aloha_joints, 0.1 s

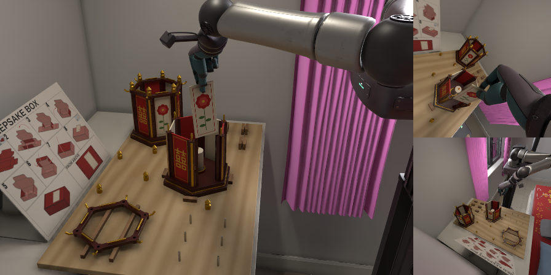R joints -70 90 -90 106 62 56 36, 519 1 345, -4 -13 -99, 43 -90 10, 0, tips 15 39 124, 16 52 126, 6 44 64, -9 41 58, -21 39 53. Torso joints 967. Base. Camera 382 906 696, 12 -87 -48, -99 -13 0
[-1.216, 1.577, -1.572, 1.848, 1.091, 0.978, 0.620, 0.00, 0.015, 0.039, 0.124, 0.016, 0.052, 0.126, 0.006, 0.044, 0.064, -0.009, 0.041, 0.058, -0.021, 0.039, 0.053, 0.967, 0.000, 0.000, 0.000]

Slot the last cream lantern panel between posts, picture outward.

[-1.218, 1.588, -1.573, 1.845, 1.081, 0.980, 0.626, 0.00, 0.016, 0.047, 0.122, 0.018, 0.045, 0.123, 0.006, 0.044, 0.065, -0.010, 0.041, 0.058, -0.021, 0.040, 0.053, 0.967, 0.000, 0.000, 0.000]
